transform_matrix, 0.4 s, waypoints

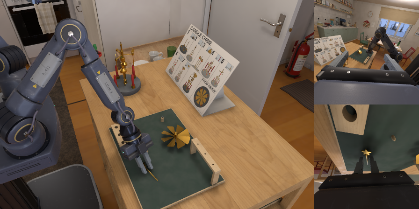R 433 -422 30, 15 -52 -84, 96 28 0, 19. L 282 293 459, 35 -93 -10, -92 -36 12, 110. Base. Camera 245 -930 827, 31 68 -66, 90 -43 -1
right matrix: -0.230 0.961 0.152 0.433 0.807 0.275 -0.523 -0.422 -0.544 0.003 -0.839 0.030; gripper: 0.019
left matrix: 0.150 -0.924 0.353 0.282 -0.044 -0.363 -0.931 0.293 0.988 0.124 -0.095 0.459; gripper: 0.110
base: 0.000 0.000 0.000

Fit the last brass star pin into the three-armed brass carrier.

right matrix: -0.230 0.961 0.153 0.432 0.807 0.276 -0.522 -0.421 -0.544 0.003 -0.839 0.025
left matrix: 0.149 -0.924 0.353 0.282 -0.045 -0.363 -0.931 0.293 0.988 0.123 -0.095 0.459
